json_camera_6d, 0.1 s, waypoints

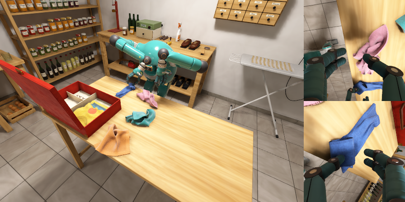R -180 -156 1223, -60 72 35, -74 -32 -59, 40, tips 0 -29 145, 12 28 147, -12 28 147. L 62 -124 1070, -5 77 64, -65 46 -61, 35, tips 0 27 145, 12 -25 147, -12 -26 147. Base. Camera 714, 5 -78 -63
{"right": {"position": [-0.180, -0.156, 1.223], "rotation": [0.318, 0.609, -0.726, -0.736, -0.324, -0.594], "gripper": 0.040, "thumb": [0.000, -0.029, 0.145], "index": [0.012, 0.028, 0.147], "middle": [-0.012, 0.028, 0.147]}, "left": {"position": [0.062, -0.124, 1.070], "rotation": [0.759, 0.444, -0.476, -0.649, 0.459, -0.607], "gripper": 0.035, "thumb": [0.000, 0.027, 0.145], "index": [0.012, -0.025, 0.147], "middle": [-0.012, -0.026, 0.147]}, "base": [0.000, 0.000, 0.000]}

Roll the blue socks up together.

{"right": {"position": [-0.178, -0.154, 1.224], "rotation": [0.324, 0.607, -0.726, -0.740, -0.315, -0.594], "gripper": 0.028, "thumb": [0.000, -0.021, 0.145], "index": [0.012, 0.020, 0.147], "middle": [-0.012, 0.020, 0.147]}, "left": {"position": [0.062, -0.124, 1.070], "rotation": [0.765, 0.441, -0.469, -0.642, 0.464, -0.611], "gripper": 0.035, "thumb": [0.000, 0.027, 0.145], "index": [0.012, -0.025, 0.147], "middle": [-0.012, -0.026, 0.147]}, "base": [0.001, 0.000, 0.000]}
